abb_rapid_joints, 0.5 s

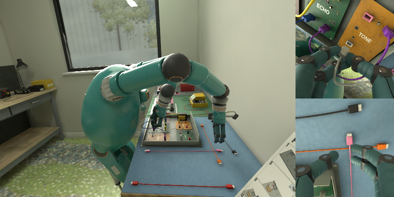R joints 120 60 -115 93 -70 61 -41, 528 -214 69, -1 0 -100, -2 -100 0, 20, tips 0 -19 146, 12 18 147, -12 18 147. L joints 127 11 -97 98 -52 72 35, 218 -96 86, -35 23 -91, 38 -86 -36, 0, tips 0 8 143, 12 -14 147, -12 6 142. Torso joints 437. Base. Camera 305 -937 501, -13 95 -28, 99 11 -8
T_ROB_R: MoveAbsJ [119.9,60.4,-114.5,93.2,-70.0,61.0,-41.2], vmax, fine, tool0;
T_ROB_R: g_MoveTo 20.4;
T_ROB_R: Set_thumb [0.0,-19.4,145.8];
T_ROB_R: Set_index [11.5,18.5,146.6];
T_ROB_R: Set_middle [-11.5,17.9,146.7];
T_ROB_L: MoveAbsJ [127.3,11.1,-96.6,97.9,-52.1,72.0,34.9], vmax, fine, tool0;
T_ROB_L: g_MoveTo 0.0;
T_ROB_L: Set_thumb [0.0,8.3,143.3];
T_ROB_L: Set_index [11.5,-13.7,147.1];
T_ROB_L: Set_middle [-11.5,5.7,142.1];
Set_torso [437.0];
Set_base [0.0,0.0,0.0];

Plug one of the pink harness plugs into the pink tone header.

T_ROB_R: MoveAbsJ [116.5,59.4,-114.4,90.3,-71.1,58.6,-43.5], vmax, fine, tool0;
T_ROB_R: Set_thumb [0.0,-19.8,145.8];
T_ROB_R: Set_index [11.5,18.3,146.7];
T_ROB_R: Set_middle [-11.5,17.6,146.7];
T_ROB_L: MoveAbsJ [126.6,8.4,-97.9,99.5,-53.7,69.0,37.9], vmax, fine, tool0;
T_ROB_L: Set_thumb [0.0,-19.7,125.1];
T_ROB_L: Set_index [11.5,15.5,132.1];
T_ROB_L: Set_middle [-11.5,21.3,131.8];
Set_base [0.2,0.0,0.0];
